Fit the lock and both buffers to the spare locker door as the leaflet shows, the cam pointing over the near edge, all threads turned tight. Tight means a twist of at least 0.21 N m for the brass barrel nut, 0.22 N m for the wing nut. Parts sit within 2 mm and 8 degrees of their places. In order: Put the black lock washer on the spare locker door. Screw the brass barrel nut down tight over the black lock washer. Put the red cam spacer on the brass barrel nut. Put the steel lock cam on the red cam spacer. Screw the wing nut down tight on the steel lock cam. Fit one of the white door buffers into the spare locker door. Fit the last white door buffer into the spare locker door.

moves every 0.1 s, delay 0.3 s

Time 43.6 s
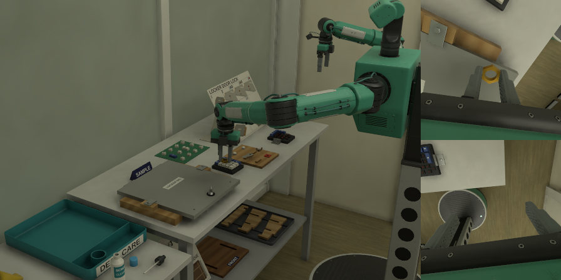C522 R644674907500600500548500588110e733644920 L512726741500600500596500473027e557645663

L483497448500482500500
L488500460499486500500
L492503473499490500500
L495506486
L498507494500498501500
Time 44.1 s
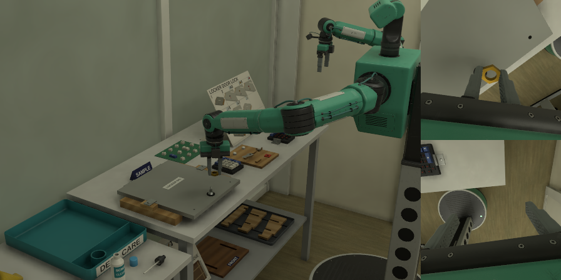C522 R644674907500600500548500588110e733644920 L500724710500600501599500511027e567645648

L501506498
L502503500
hold
hold
L501499500
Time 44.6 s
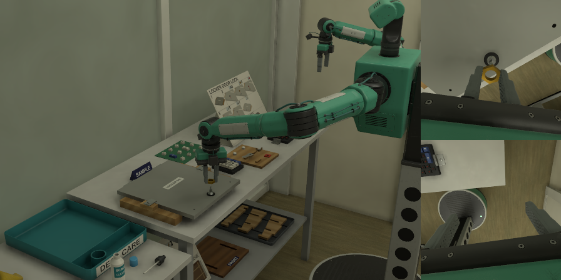C522 R644674907500600500548500588110e733644920 L497728702500600500598500520027e569646647

hold
hold
hold
L501499500
L501499501
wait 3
L502500500
L502502500
L502504500
L501505500
